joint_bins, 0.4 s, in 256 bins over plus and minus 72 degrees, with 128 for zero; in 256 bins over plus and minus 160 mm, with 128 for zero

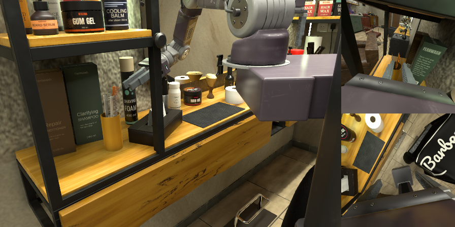R joints -30 26 90 0 64 30, 407 10 313, 0 0 -100, 0 -100 0, 110. L joints 23 71 74 -59 87 -34, 301 532 201, -69 64 -35, 69 72 -4, 26. Torso joints 841. Camera -531 354 412, 93 5 -36, 4 -100 -3

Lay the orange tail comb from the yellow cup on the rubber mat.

128 128 128 128 128 128 255 133 128 135 122 123 135 60 128
